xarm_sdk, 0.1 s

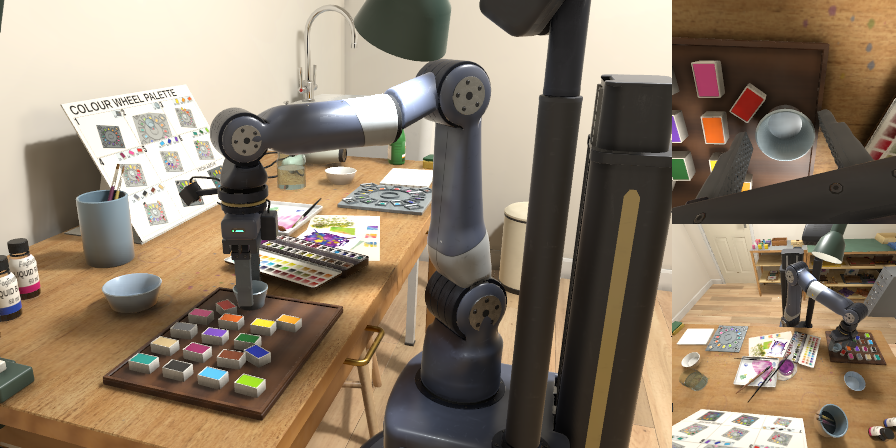R 342 266 39, 0 -1 -100, 33 -94 1, 65. Base. Camera -57 970 402, 33 -89 -32, -94 -35 -1
arm.set_servo_cartesian([341.7, 265.8, 38.9, 179.6, 0.4, 19.5])
arm.set_gripper_position(504)
base.move(0.0, 0.0, 0.0)

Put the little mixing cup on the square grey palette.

arm.set_servo_cartesian([341.7, 265.9, 38.9, 179.6, 0.5, 19.9])
arm.set_gripper_position(330)
base.move(0.0, 0.1, 0.0)
